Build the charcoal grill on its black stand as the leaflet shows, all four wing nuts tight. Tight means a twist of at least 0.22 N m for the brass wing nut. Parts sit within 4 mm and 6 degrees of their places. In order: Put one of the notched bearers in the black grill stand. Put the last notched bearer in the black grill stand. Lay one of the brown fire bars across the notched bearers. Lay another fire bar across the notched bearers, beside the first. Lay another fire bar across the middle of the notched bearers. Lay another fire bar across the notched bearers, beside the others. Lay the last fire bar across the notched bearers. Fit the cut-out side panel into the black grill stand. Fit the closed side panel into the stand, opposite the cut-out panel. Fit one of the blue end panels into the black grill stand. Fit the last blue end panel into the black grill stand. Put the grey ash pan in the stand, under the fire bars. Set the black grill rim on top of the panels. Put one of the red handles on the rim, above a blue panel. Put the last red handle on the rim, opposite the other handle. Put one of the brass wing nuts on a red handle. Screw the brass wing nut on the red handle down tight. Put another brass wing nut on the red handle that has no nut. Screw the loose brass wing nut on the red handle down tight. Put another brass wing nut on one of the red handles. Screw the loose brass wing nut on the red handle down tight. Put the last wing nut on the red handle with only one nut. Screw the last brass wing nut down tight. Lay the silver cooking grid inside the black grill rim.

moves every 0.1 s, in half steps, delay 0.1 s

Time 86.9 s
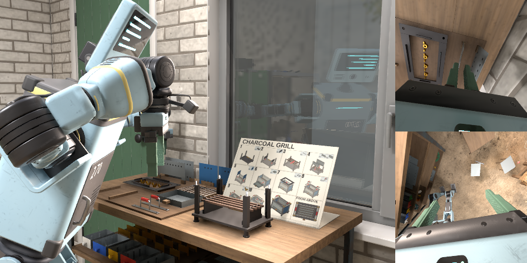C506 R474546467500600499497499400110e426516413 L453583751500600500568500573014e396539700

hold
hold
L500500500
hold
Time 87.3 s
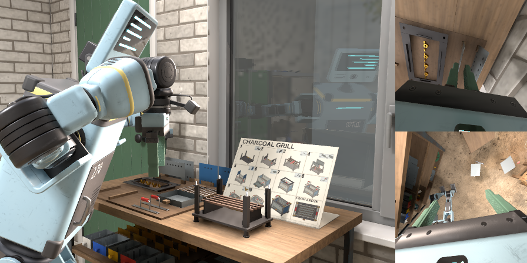C506 R474546467500600499497499400110e427516412 L453583750500600500568500573014e396539700

hold
hold
L517510487500500500514
L529520473
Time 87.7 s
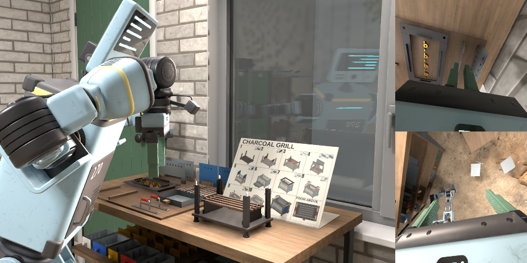C506 R474546467500600499497499400110e427516412 L454583750500600500568500574014e396539700

L527534475
L515546487
L504548496
L500538500
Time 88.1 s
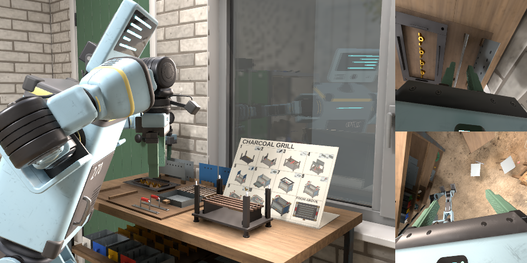C506 R474546467500600500497500400110e427516412 L459591746500600500568500573028e397539700

L500522500
hold
hold
hold
L500500500500500500472
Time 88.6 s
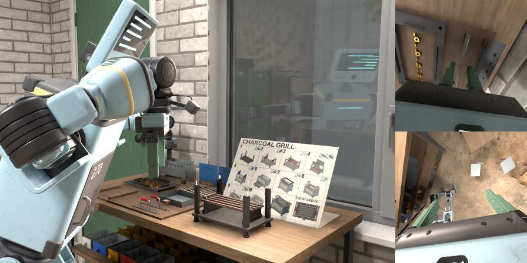C506 R474546467500600500497500400110e427516412 L459595746500600500568500573028e397540700

hold
hold
hold
hold
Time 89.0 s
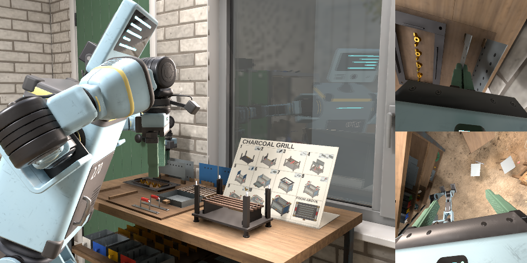C506 R474546467500600500497500400110e427516412 L459595746500600500568500573002e397540700

hold
L500484500
L500458500
L507438488e502500500
L518428465e502500502
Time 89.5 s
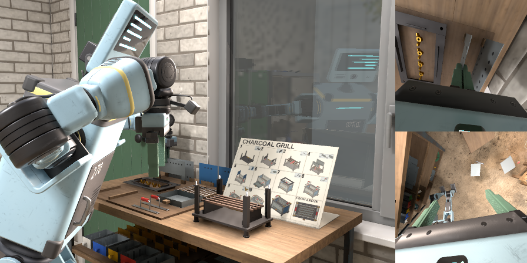C506 R474546467500600499497499400110e427516412 L459591746500600500568500573001e396539700

L529436439e502500500
L538456418e506500502
L545472406
L547478402
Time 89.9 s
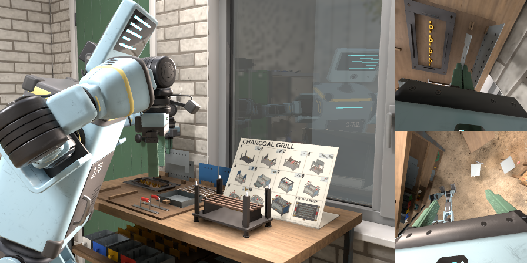C506 R474546467500600499497499400110e426516412 L464578734500600501568499573001e397539700

L547478400
L547480398
L545484398498498500500
L543488396
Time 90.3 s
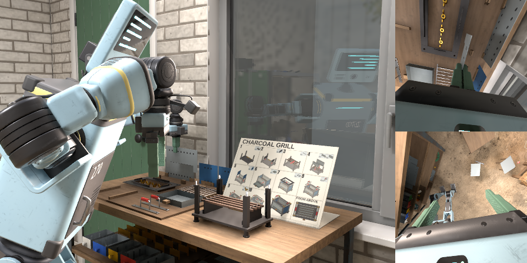C506 R474546467500600499497499400110e427516412 L474574713500600501568499573001e400538700

L543492396
L543494396
L541494396
L539494396
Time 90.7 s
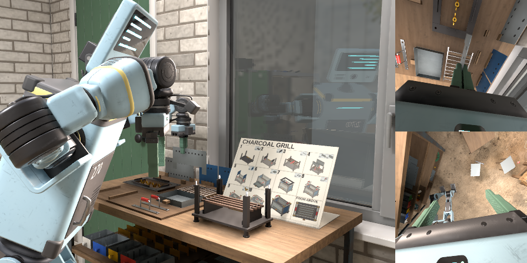C506 R474546467500600499497499400110e427516412 L484572691500600500567500574001e409534701

L535494396
L533496396
L533492398
Re500500502 L533486398500500500500e579470482
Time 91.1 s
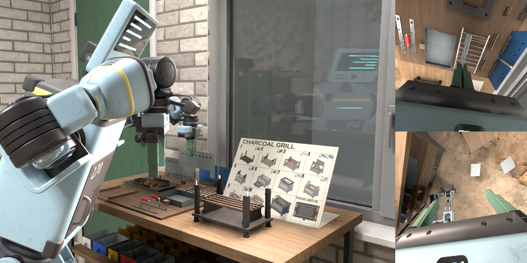C506 R474546467500600499497499400110e427516412 L492571668500600500567500574001e423531700

L529468405
L524440421
L520434423
L518448413
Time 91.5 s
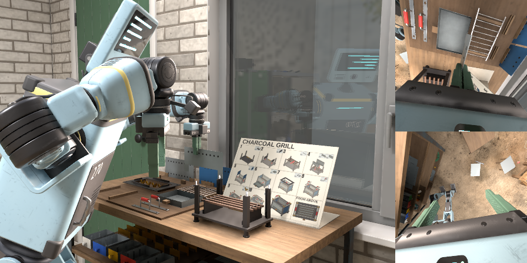C506 R474546467500600499497499400110e427516412 L498564648500600500567500574001e439524695

L519472401e572462456
L521490395e575462448
L521496393
L519498393500498498500
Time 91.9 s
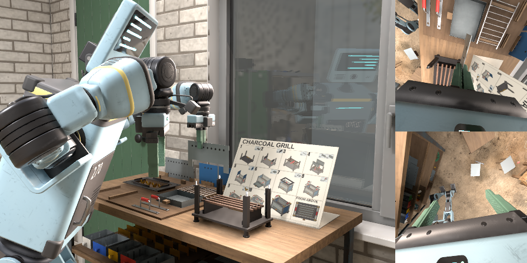C506 R474546467500600499497499400110e427516412 L502557627500600500567500574001e455516686

L519500393
L521500391e568478423
L521500391e562474417
L521498393
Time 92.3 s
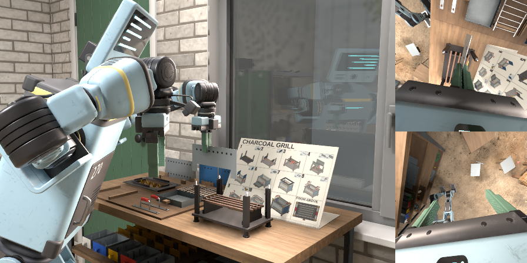C506 R474546467500600499497499400110e427516412 L507557603500600501567500574001e471511671

L519500407
L514508427
L508508454
L503504482
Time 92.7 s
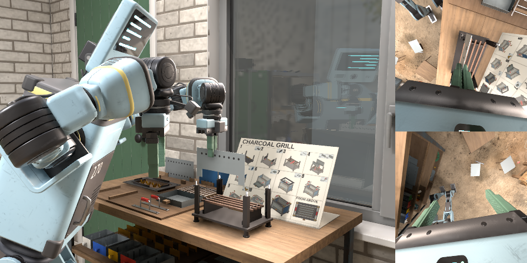C506 R474546467500600499497499400110e426516412 L510557583500600500567500574001e481508654

hold
hold
hold
L498506500496502498500
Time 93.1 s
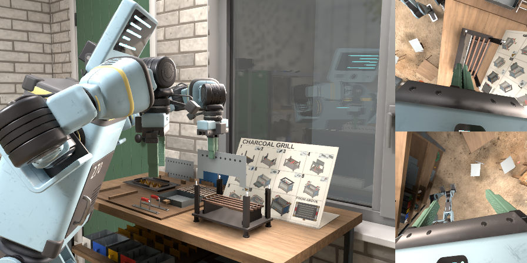C506 R474546467500600499497499400110e426516412 L511558581500600500567500574001e482508652

L496514498492502494500
L496518500492502494500
L496520502494500494500
L498522502
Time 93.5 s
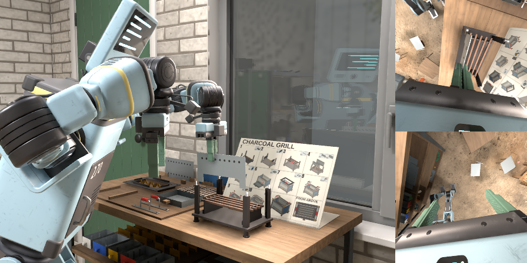C506 R474546467500600500497500400110e426516412 L510561580503600496568501574001e481510655

L500522500
L498514502e498498504
L496506506e496496506
L498508504502500502500
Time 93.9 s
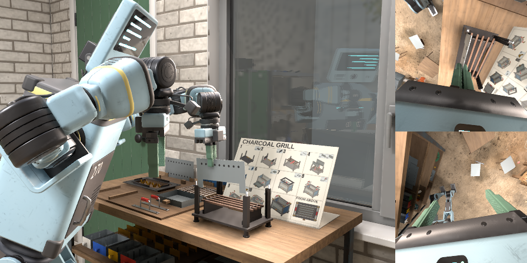C506 R474546467500600500497500400110e426516412 L510565581505600495567501574001e481512657

L500514498504500504500
hold
L500504500
hold
